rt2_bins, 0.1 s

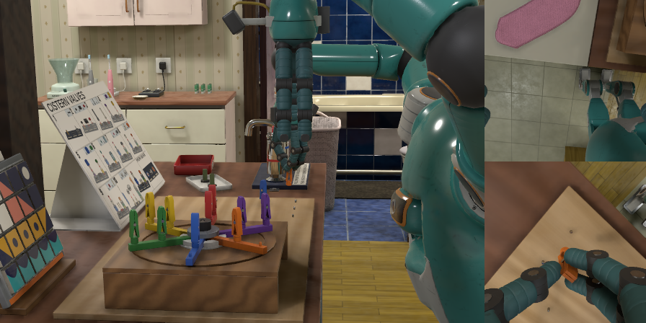R 349 -486 101, -1 0 -100, -66 75 1, 1, tips 0 -11 145, 12 7 146, -12 7 146. L 345 296 324, 0 0 -100, 0 -100 0, 126, tips 0 75 145, 12 -74 147, -12 -74 147. Base. Camera 353 1223 466, 6 -98 -20, -100 -6 -2

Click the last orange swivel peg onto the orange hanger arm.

0 128 134 131 128 129 127 255 128 128 128 128 128 128 128 128 128 128 128 128 128 128 128 0 128 128 128 128 128 128 128 128 128 128 128 128
